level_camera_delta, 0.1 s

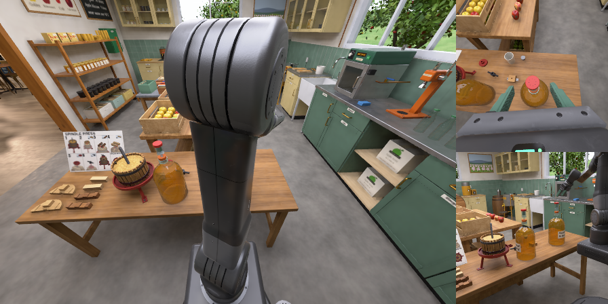R 70 357 630, -14 78 61, 97 0 22, 75. Base. Camera 843, 0 62 78, 100 0 0

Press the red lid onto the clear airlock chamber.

done
